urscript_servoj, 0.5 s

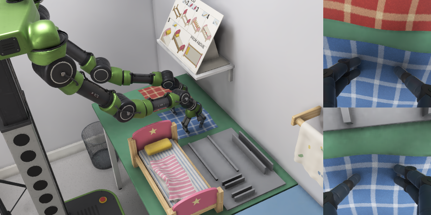R joints -15 31 46 -14 -39 -158, 683 -77 11, -1 0 -100, -100 -1 1, 59, tips 0 -39 145, 12 38 147, -12 37 147. L joints -13 32 44 -15 -38 -158, 693 95 12, -1 0 -100, 100 1 -1, 60, tips 0 39 145, 12 -38 147, -12 -38 147. Torso joints 678. Base. Camera 28 -1399 1292, 27 74 -61, 91 -40 -8
servoj([-0.2615, 0.5400, 0.8065, -0.2484, -0.6868, -2.7531]) # right
rq_move(135) # right
set_thumb([0.000, -0.039, 0.145]) # right
set_index([0.012, 0.038, 0.147]) # right
set_middle([-0.012, 0.037, 0.147]) # right
servoj([-0.2312, 0.5596, 0.7733, -0.2565, -0.6681, -2.7499]) # left
rq_move(134) # left
set_thumb([0.000, 0.039, 0.145]) # left
set_index([0.012, -0.038, 0.147]) # left
set_middle([-0.012, -0.038, 0.147]) # left
set_torso([0.678])
set_base([0.000, 0.000, 0.0000])

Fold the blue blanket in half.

servoj([-0.2617, 0.5488, 0.7744, -0.2554, -0.6645, -2.7439]) # right
rq_move(134) # right
set_middle([-0.012, 0.038, 0.147]) # right
servoj([-0.2309, 0.5650, 0.7478, -0.2625, -0.6493, -2.7422]) # left
rq_move(133) # left
set_base([0.000, 0.000, 0.0002])
